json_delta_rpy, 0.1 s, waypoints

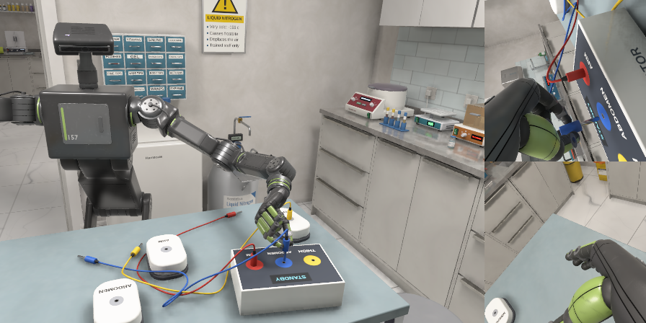R 468 -153 366, 43 69 -58, 66 -68 -32, 96, tips 15 -12 123, 21 106 124, 4 106 125, -13 107 122, -28 104 102. L 619 600 125, 79 39 -47, -44 90 0, 4, tips 17 -34 124, 16 -60 125, 7 -45 65, -10 -43 58, -21 -41 52. Base. Camera 1367 416 608, -93 9 -35, 9 100 3

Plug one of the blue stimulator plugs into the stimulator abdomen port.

{"right": {"position": {"x": -0.1, "y": -0.3, "z": 0.0}}, "left": {"position": {"x": -1.7, "y": -0.5, "z": -6.1}, "rotation": {"roll": -0.5, "pitch": 0.6, "yaw": 0.0}, "grip": 0.00, "thumb": {"thumb_x": 0.7, "thumb_y": -7.7, "thumb_z": -1.8}, "index": {"index_x": 0.1, "index_y": 6.7, "index_z": -1.6}, "middle": {"middle_x": 0.0, "middle_y": -0.4, "middle_z": -1.1}, "ring": {"ring_x": -0.1, "ring_y": 0.0, "ring_z": 0.1}, "little": {"little_x": -0.6, "little_y": 0.0, "little_z": -0.9}}, "base": {"forward": 0.2, "left": -0.9, "turn_left": 0.0}}
